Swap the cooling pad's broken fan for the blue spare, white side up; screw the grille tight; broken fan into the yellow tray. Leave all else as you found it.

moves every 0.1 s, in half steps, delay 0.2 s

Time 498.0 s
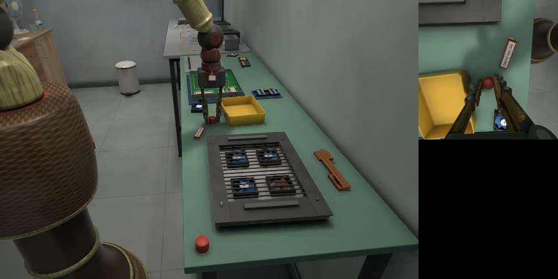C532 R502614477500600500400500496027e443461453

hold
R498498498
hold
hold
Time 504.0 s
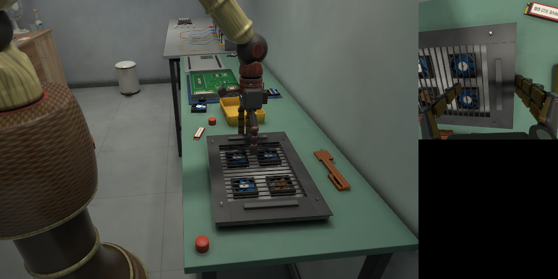C532 R529613430500599489495511599128e457469431

R498504500
hold
hold
R496498501500500500492
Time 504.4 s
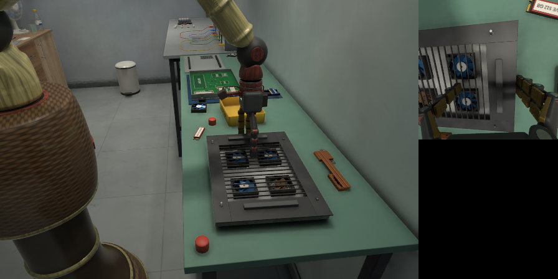C532 R530615430500599489495511599128e457470431

hold
hold
hold
R496498500502500500483
hold
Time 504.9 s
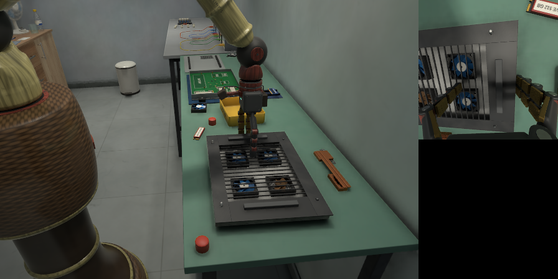C532 R529615430500599489495511599123e457470431

hold
hold
hold
hold
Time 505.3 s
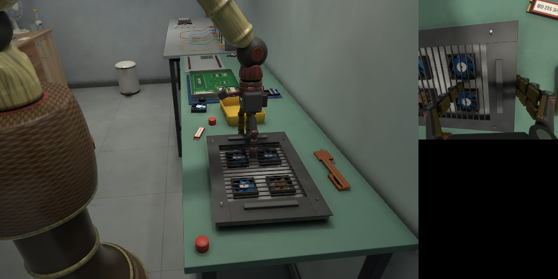C532 R529615430500599489495511599120e457470431

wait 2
R498494500498500498500
R498492500
R498488500
R498482500496500500500
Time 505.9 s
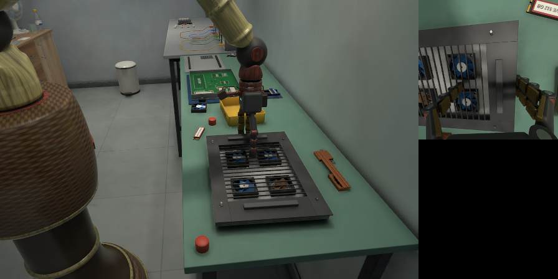C532 R529615430500599489495511599120e457470431

R498478500
R498474502
R498472502
R498472502
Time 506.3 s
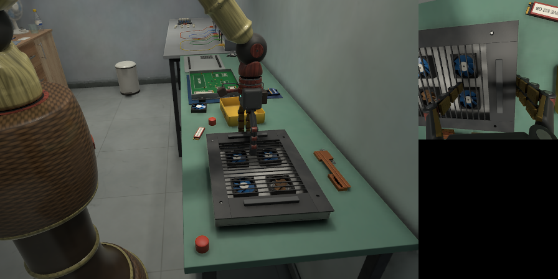C532 R529613429500599488495512599120e456468431

R498480500
R498484500
hold
hold
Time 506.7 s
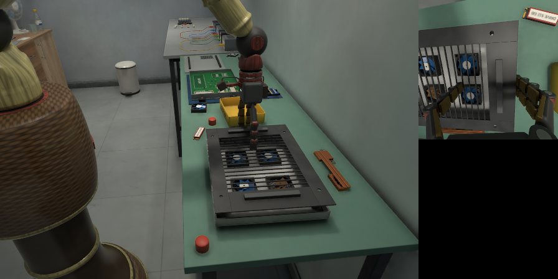C532 R529608429501599488495512599120e455466431

hold
R509492509498512500500
R522490519498524500500
R537490529498538500500
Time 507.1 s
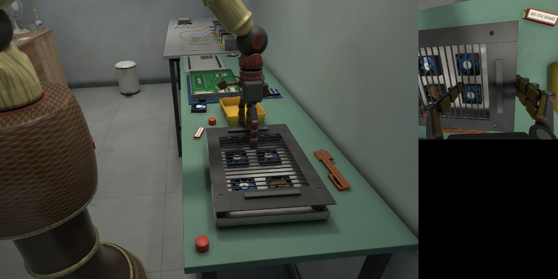C532 R529608430500599488496512599120e455465431

R546492532498548500500
R553494529498554498500
R554496523498558498500
R551496514500560498500
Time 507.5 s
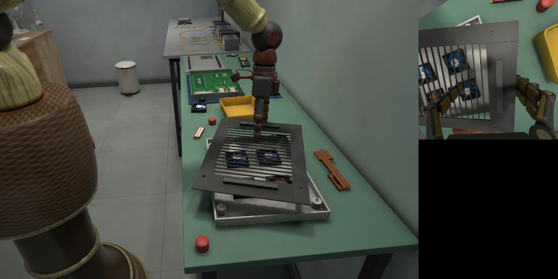C532 R539607436496599488528513595120e459471434

R545494508500560498500
R540494503500560498500
R536494498498558498500
R529496496498554498500
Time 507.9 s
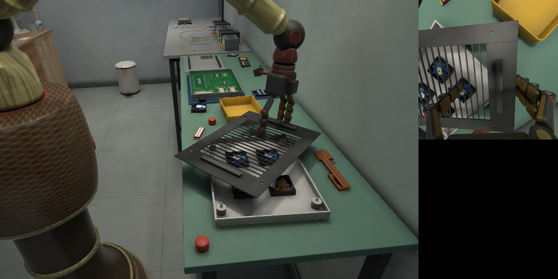C532 R550607439491599491569513571120e466482435

R519496492500548498500
R511498493500538500500
R505500495500526500500
R502506496500514500500
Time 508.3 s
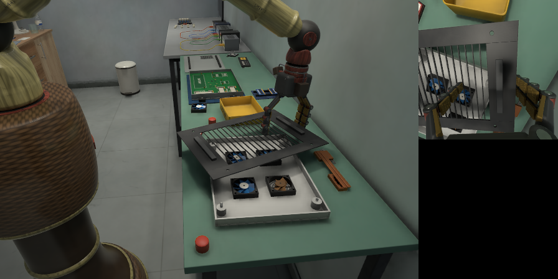C532 R557607437489599495592512538120e470490433

R498508500
R496506500
hold
hold
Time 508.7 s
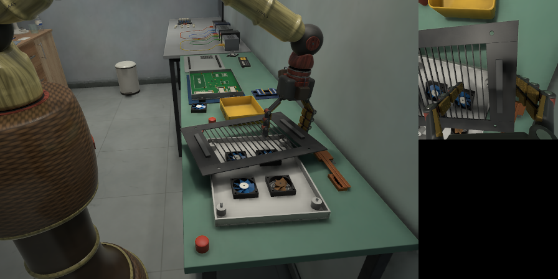C532 R558609437489599496595512529120e471493432

R496494501500500502500
hold
hold
hold
hold
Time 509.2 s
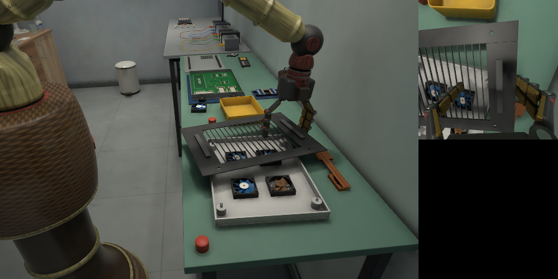C532 R558609437488599497595512529120e471493432

hold
hold
R494494499
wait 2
R498494502
hold
R496494501
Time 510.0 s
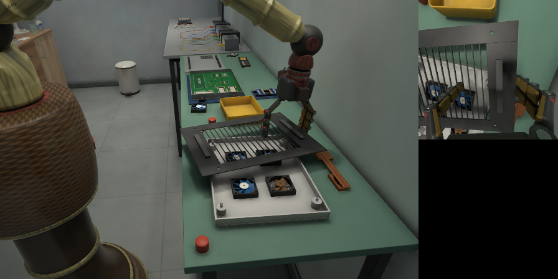C532 R557609437488599497595512529120e471493432

hold
hold
hold
R498498500
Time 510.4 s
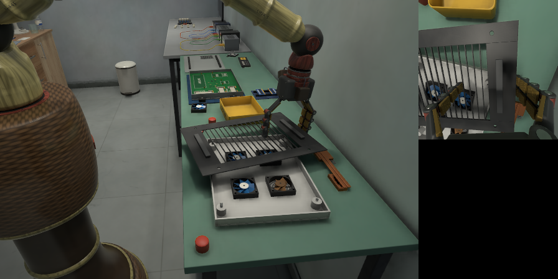C532 R557609437488599497595512529120e471493432

R498502502500502500500
R496506501500502498500
R496506501
R496504501
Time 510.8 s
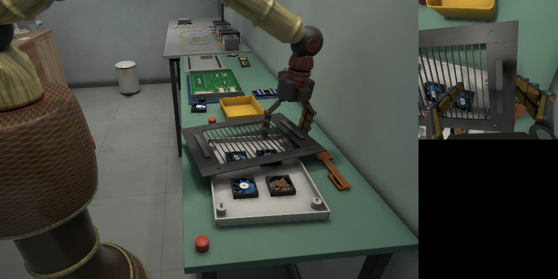C532 R558610437489599497595512529120e471494432

R496504501
R496506501
R496506500
R496504500
